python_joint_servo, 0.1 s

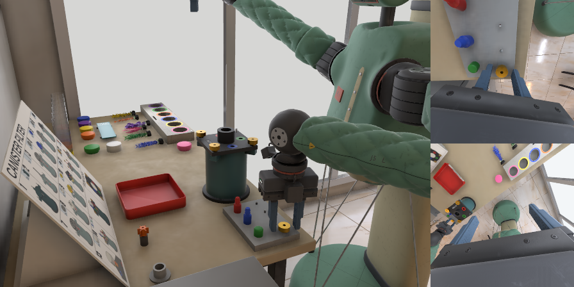R joints 127 41 -88 106 -55 105 -104, 609 -122 459, 0 0 -100, -9 -100 0, 110. L joints 88 90 -90 141 89 -89 -37, 459 417 34, 0 0 -100, -100 -3 0, 41. Torso joints 465. Base. Camera 674 1056 481, -10 -92 -37, -99 11 -1
right.servo_j([2.216, 0.708, -1.543, 1.858, -0.964, 1.832, -1.815])
right.gripper.move(0.110)
left.servo_j([1.541, 1.562, -1.564, 2.459, 1.547, -1.551, -0.641])
left.gripper.move(0.041)
torso.move(0.465)
base.move(0.000, 0.000, 0.000)

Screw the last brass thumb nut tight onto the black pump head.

left.servo_j([1.541, 1.560, -1.563, 2.459, 1.544, -1.557, -0.639])
left.gripper.move(0.014)
